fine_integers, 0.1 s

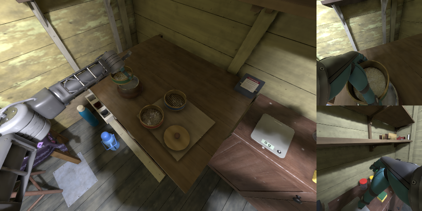R 425 -448 353, 64 -33 -69, -13 -93 34, 96, tips 15 -12 123, 21 106 124, 4 106 125, -13 107 122. L 767 311 120, 32 -18 -93, -54 -84 -2, 96, tips 16 23 117, 21 -114 120, 4 -115 121, -13 -112 118. Head 9 56. Camera 230 11 619, 56 9 -83, 16 -99 0
42519,-44846,35281,25919,46,9884,9600,1494,-1202,12307,2112,10564,12424,394,10632,12533,-1255,10668,12163,76651,31110,11985,28824,-8483,5510,9600,1553,2349,11717,2145,-11437,11957,367,-11472,12083,-1267,-11246,11836,1567,9722

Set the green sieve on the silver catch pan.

42538,-44831,35282,25915,28,9879,9600,1492,-1200,12307,2113,10562,12425,393,10631,12533,-1256,10666,12164,76183,29516,11681,28811,-8459,5386,9600,1306,-824,12526,1947,-9263,12599,480,-10148,12345,-1162,-10353,12107,1565,9722
